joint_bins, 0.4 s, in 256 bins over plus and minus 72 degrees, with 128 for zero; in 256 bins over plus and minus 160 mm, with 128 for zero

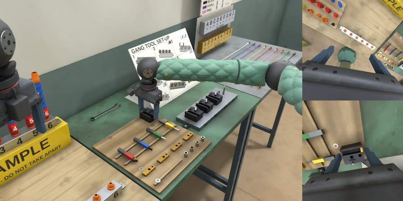R joints 59 72 -60 97 -99 92 -50, 734 -599 901, 0 0 -100, 95 -30 0, 72. L joints 108 28 -88 98 -74 98 -109, 744 6 1207, 0 0 -100, 0 -100 0, 110. Torso joints 642. Camera 350 268 1559, 33 -78 -53, -92 -40 0

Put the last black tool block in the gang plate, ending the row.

128 128 128 128 128 128 128 167 128 128 128 128 128 128 128 255 128
